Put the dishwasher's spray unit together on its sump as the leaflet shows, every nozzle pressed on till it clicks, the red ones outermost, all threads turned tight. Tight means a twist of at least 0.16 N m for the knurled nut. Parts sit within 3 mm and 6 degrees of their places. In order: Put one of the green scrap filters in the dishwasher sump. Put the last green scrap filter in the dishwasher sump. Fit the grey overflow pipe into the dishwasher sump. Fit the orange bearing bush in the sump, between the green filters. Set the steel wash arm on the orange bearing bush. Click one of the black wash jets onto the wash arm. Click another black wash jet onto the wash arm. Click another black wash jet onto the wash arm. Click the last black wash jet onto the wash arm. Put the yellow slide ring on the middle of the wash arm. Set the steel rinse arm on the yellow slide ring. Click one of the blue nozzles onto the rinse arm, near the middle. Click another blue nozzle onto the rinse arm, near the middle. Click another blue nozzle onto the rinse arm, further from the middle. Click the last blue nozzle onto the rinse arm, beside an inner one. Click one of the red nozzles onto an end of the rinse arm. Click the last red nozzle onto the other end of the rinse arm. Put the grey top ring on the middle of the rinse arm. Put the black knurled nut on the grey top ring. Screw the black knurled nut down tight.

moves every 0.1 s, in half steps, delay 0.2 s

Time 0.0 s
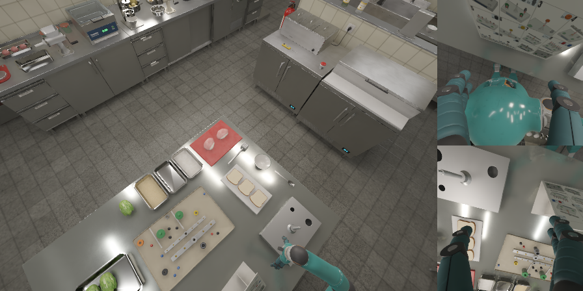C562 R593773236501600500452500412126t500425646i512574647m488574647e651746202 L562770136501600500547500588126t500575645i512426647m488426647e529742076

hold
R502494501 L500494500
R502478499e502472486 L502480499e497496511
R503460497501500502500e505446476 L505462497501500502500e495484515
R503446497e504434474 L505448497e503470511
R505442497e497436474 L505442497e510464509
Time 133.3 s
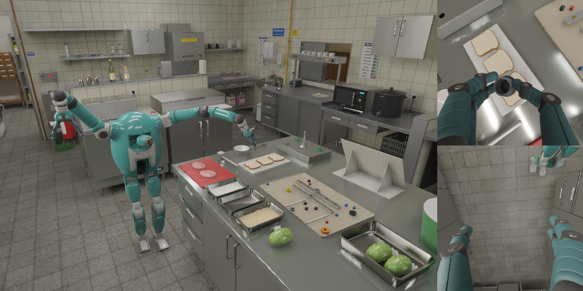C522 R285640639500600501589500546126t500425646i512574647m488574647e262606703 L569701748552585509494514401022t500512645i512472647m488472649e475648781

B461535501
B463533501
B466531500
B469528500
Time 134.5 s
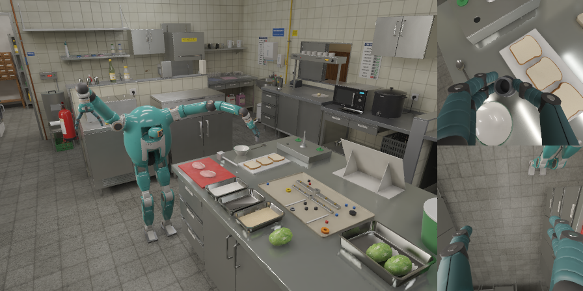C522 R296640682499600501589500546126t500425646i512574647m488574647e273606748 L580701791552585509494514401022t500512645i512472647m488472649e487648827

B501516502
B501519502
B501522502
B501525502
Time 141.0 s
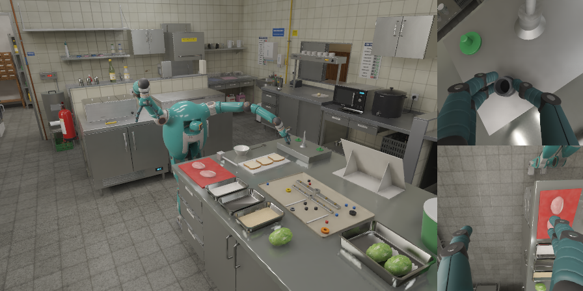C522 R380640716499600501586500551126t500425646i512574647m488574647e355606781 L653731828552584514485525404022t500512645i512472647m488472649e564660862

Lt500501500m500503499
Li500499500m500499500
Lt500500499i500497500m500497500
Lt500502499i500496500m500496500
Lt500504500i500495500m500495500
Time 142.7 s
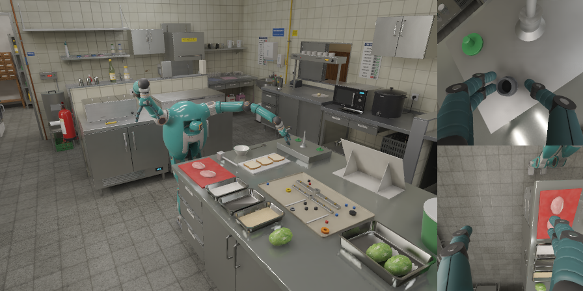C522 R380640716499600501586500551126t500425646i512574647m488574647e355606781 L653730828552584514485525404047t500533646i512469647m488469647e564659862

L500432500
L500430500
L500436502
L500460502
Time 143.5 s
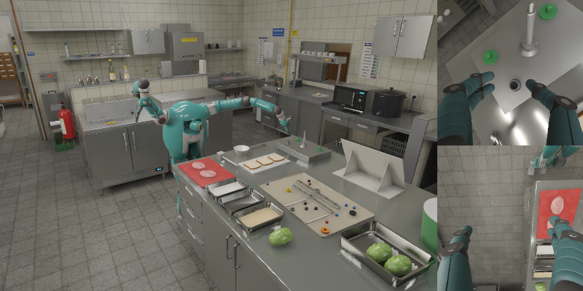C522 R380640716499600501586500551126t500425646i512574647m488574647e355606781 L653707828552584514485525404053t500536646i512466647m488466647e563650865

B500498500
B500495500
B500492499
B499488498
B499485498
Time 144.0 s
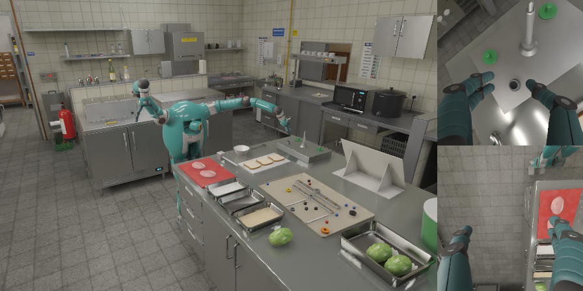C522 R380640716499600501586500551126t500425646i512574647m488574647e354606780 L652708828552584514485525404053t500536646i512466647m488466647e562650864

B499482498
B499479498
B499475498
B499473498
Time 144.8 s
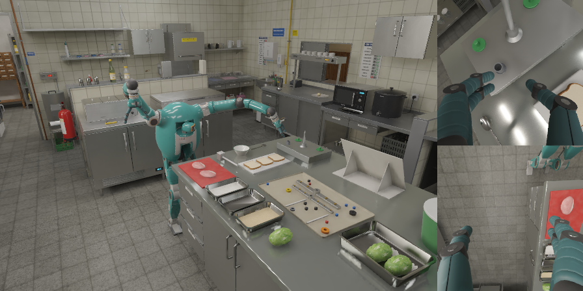C522 R362640708499600501587500550126t500425646i512574647m488574647e337606773 L636708817552584513484525405053t500536646i512466647m488466647e547650854

B498464496
B498462497
B498461496
B498461496
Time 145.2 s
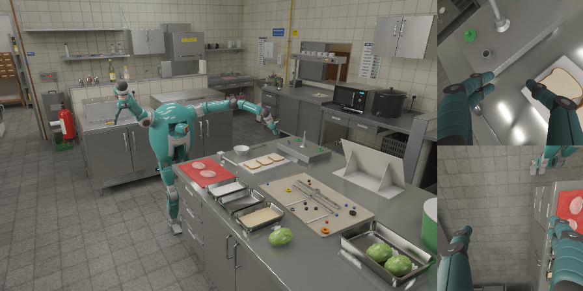C522 R347640702499600501587500549126t500425646i512574647m488574647e323606767 L622708807552584513483525405053t500536646i512466647m488466647e533650846

B498461496
B498461496
B498461496
B498462496
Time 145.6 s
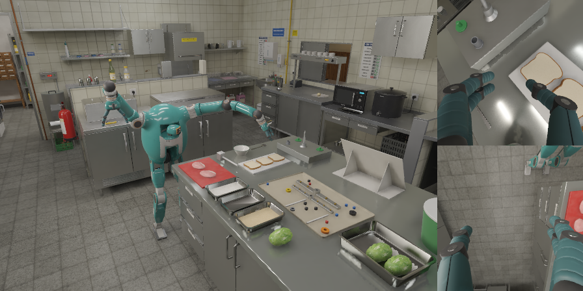C522 R332640696500600501588500548126t500425646i512574647m488574647e307606760 L608707799552584512482525405053t500536646i512466647m488466647e518650837

B498463496
B498464496
B498466497
B499468497
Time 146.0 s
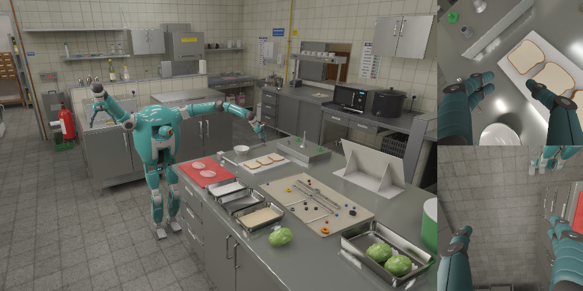C522 R316640689500600501588500547126t500425646i512574647m488574647e291606754 L593708789553584512481525405053t500536646i512466647m488466647e503650828

B499470497
B499472497
B498475498
B499478498
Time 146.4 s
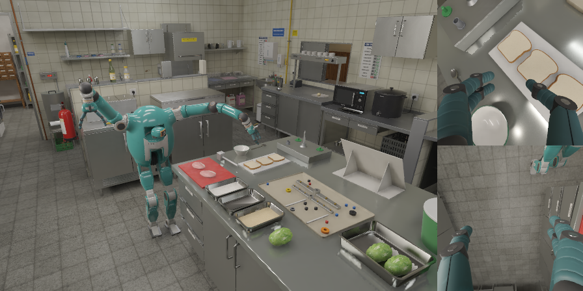C522 R299640683500600501589500546126t500425646i512574647m488574647e277606749 L578707779553584511480525405053t500536646i512466647m488466647e491650821

B499481498
B499484498
B499487498
B500490499
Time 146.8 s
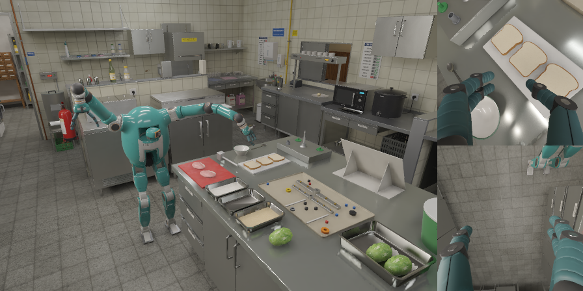C522 R289640679500600501589500545126t500425646i512574647m488574647e268606745 L568707774553584511479525406053t500536646i512466647m488466647e482650816

B500493500
hold
B503497500
B511493499
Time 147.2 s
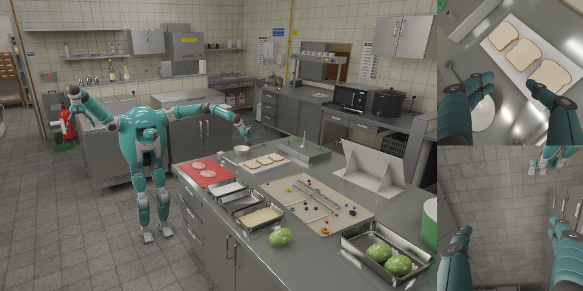C522 R285640677500600501589500545126t500425646i512574647m488574647e264606744 L564707771553584511479525406053t500536646i512466647m488466647e477650814

B520487499
B529481500
B537475500
B543471499
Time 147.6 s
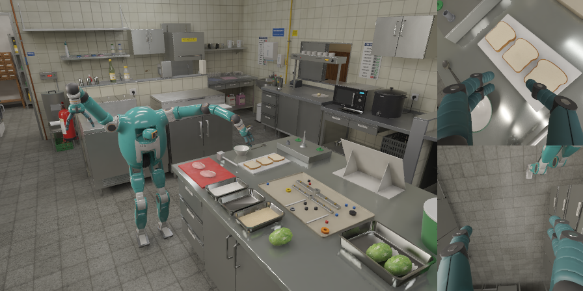C522 R284639674499600500589500545126t500425646i512574647m488574647e263606739 L564707767553584510479525405053t500536646i512466647m488466647e477650808

B548468499
B552466499
B553465499
B553465499
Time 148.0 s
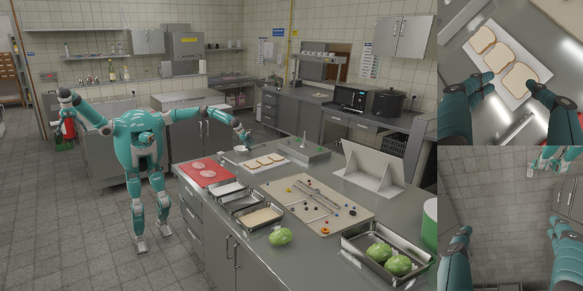C522 R281640651500600501589500545126t500425646i512574647m488574647e260606717 L561708744553584510478525406053t500536646i512466647m488466647e474650787

B552465500
B549467500
B545471499
B539475499
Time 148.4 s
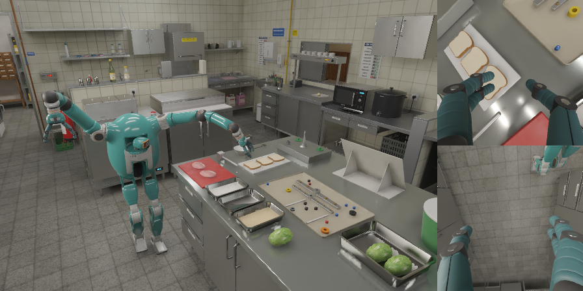C522 R278640627500600501589500545126t500425646i512574647m488574647e257606690 L558708719553584510478525406053t500536646i512466647m488466647e471650759

B531479500
B523484500
B515490500
hold
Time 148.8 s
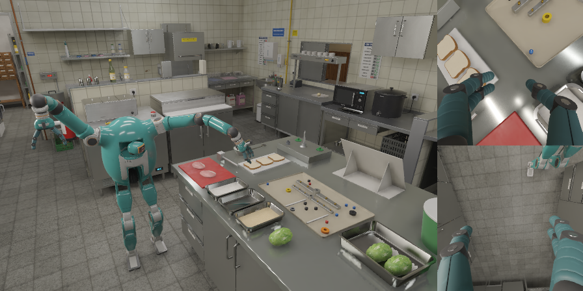C522 R276640604500600501590500545126t500425646i512574647m488574647e254606670 L555708696553584510478525406053t500536646i512466647m488466647e468650738

B504500500
B507501500
B514501500
B520502500
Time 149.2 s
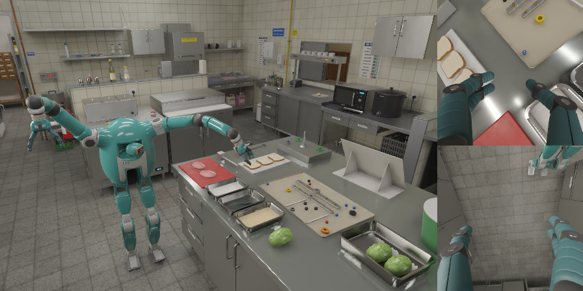C522 R275640598500600501590500545126t500425646i512574647m488574647e254606664 L555707690553584510478525406053t500536646i512466647m488466647e468650733

B526502501
B532503501
B537503501
B541503501
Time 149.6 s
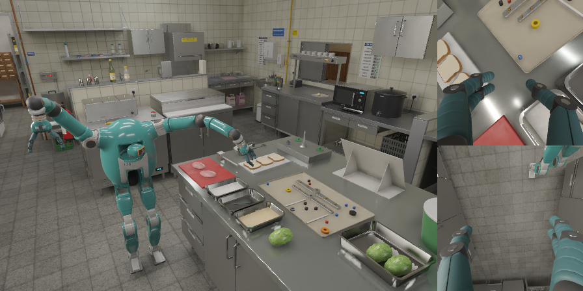C522 R279640591500600501589500545126t500425646i512574647m488574647e258606658 L559708684553584510478525406053t500536646i512466647m488466647e472650727

B546504501
B551505501
B555505502
B558505502
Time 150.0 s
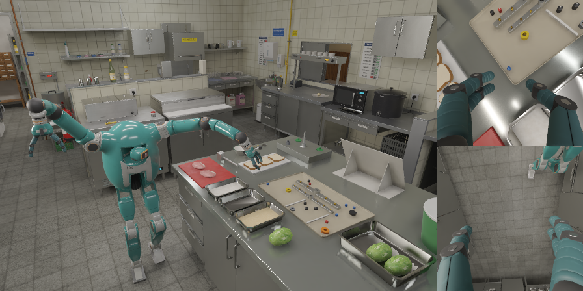C522 R289640576500600501589500545126t500425646i512574647m488574647e268606643 L568707669553584510478525406053t500536646i512466647m488466647e482650712

B561506502
B564506502
B567506502
B570506502
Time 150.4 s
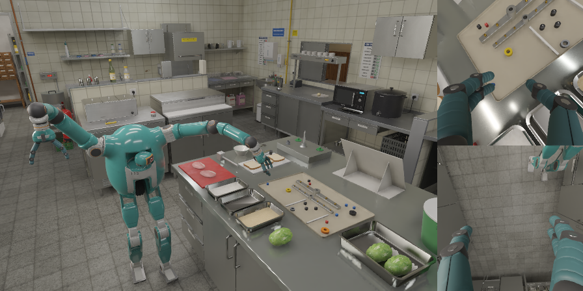C522 R303640555500600501589500545126t500425646i512574647m488574647e281606621 L582707649553584511479525406053t500536646i512466647m488466647e495650691

B572506502
B573506502
B574507502
B574507502
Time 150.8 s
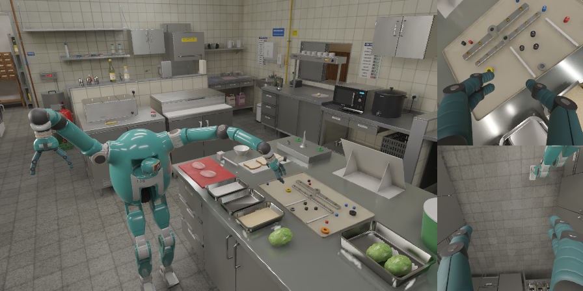C522 R320640529500600501589500546126t500425646i512574647m488574647e298606595 L598708625553584511479525405053t500536646i512466647m488466647e511650667

B573507502
B573507502
B573506502
B571506502
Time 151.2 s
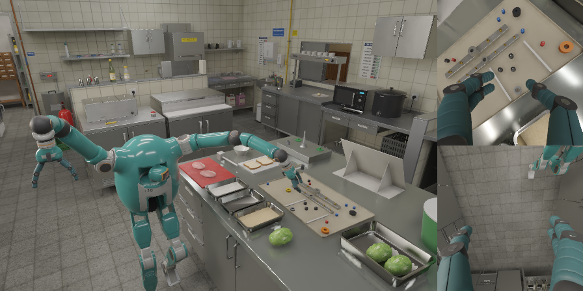C522 R336640505500600501589500546126t500425646i512574647m488574647e316606567 L614708603553584511480525405053t500536646i512466647m488466647e529650641

B569506502
B567506501
B564506501
B560506502
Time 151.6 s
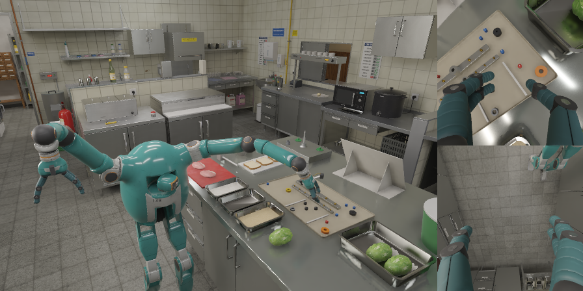C522 R354640478499600501588500547126t500425646i512574647m488574647e333606541 L631708577552584512481525405053t500536646i512466647m488466647e545650615

B557505502
B553505502
B549504501
B545504501
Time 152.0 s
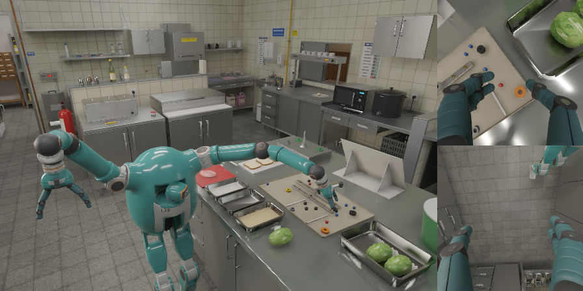C522 R372640452499600501588500547126t500425646i512574647m488574647e348606518 L648708553552584512481525405053t500536646i512466647m488466647e560650594

B540504501
B534503501
B529502501
B524502501
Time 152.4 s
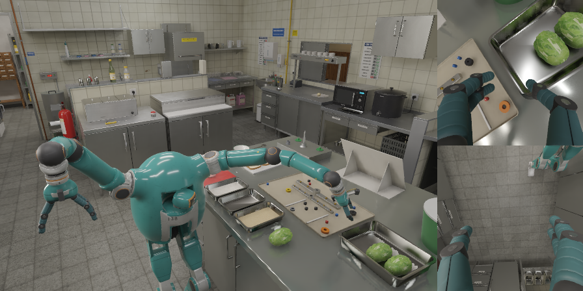C522 R383640435499600501588500548126t500425646i512574647m488574647e360606501 L659708537552584512481525405053t500536646i512466647m488466647e571650578

B518502500
B512501500
B506501500
hold
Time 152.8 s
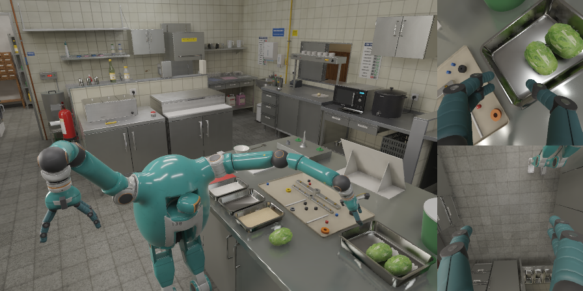C522 R389640426499600501588500548126t500425646i512574647m488574647e366606492 L665708529552584512482525405053t500536646i512466647m488466647e577650569

hold
hold
hold
hold
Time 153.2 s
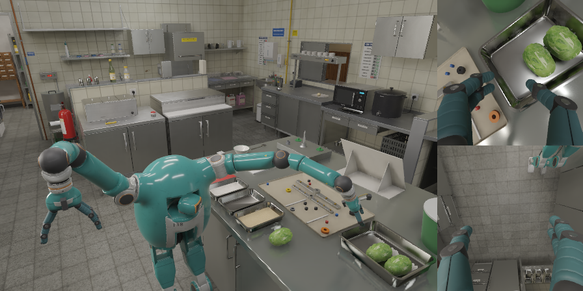C522 R390640426499600501588500548126t500425646i512574647m488574647e367606491 L666707528552584512482525405053t500536646i512466647m488466647e578650568

L495480510501502504500
L486460525501506510500
L471462550501512518500
L456482571503516524500
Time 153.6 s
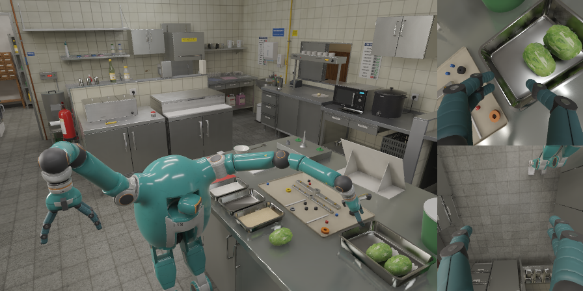C522 R390640425499600501588500548126t500425646i512574647m488574647e367606491 L666707528552584512481525405053t500536646i512466647m488466647e578649569

L448508580502516527500
L445530576500516529500
L447546568500518529500
L450560558500520527500
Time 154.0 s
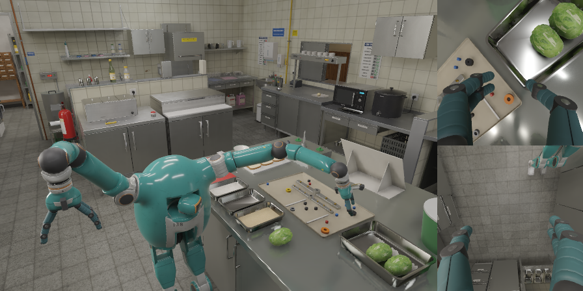C522 R390640425500600501588500548126t500425646i512574647m488574647e367606491 L657703542538592509468522408053t500536646i512466647m488466647e578644586

L458574548500518527500
L465584537498518528500
L474592526496518528500
L483590520495518526500
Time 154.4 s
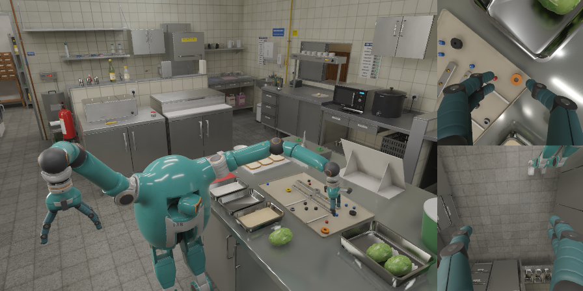C522 R390640425500600501588500548126t500425646i512574647m488574647e367606491 L646715555520598504452514413053t500536646i512465647m488466647e577646599

L490576509497514520500
L497556503499508511500e508520471
L498530501
L500508500498500501500
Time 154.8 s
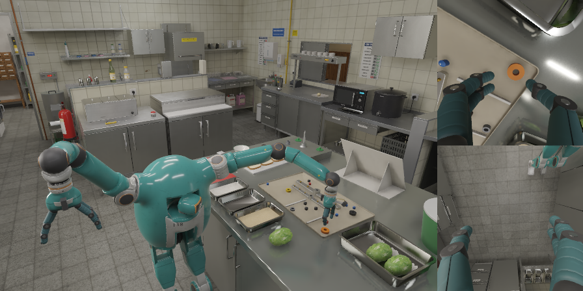C522 R390640425500600501588500548126t500425646i512574647m488574647e367606491 L641732559503600501441502419053t500536646i512465647m488466647e580652596

hold
hold
L495502489
L490508480
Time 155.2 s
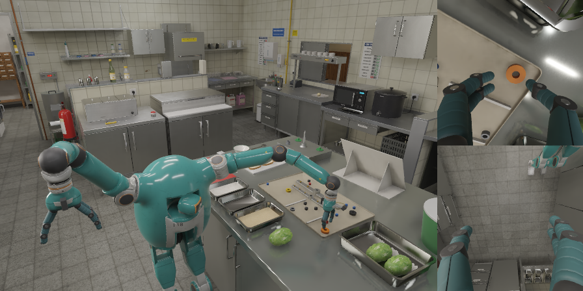C522 R390640425500600501588500548126t500425646i512574647m488574647e367606491 L641738559500600500439500421053t500536646i512465647m488466647e580653594

L491518484
L496526495
L499528498
L500526500
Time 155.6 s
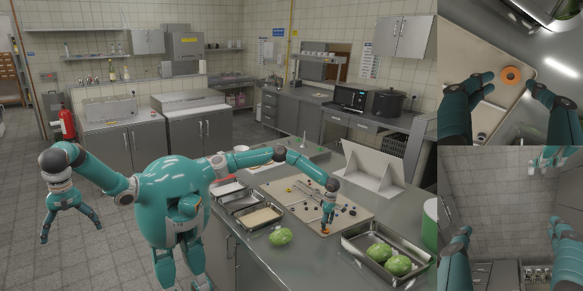C522 R390640425500600501588500548126t500425646i512574647m488574647e367606491 L640740557500600500439500421053t500536646i512465647m488466647e580654593

L500522500
L500516500
L500508500
hold
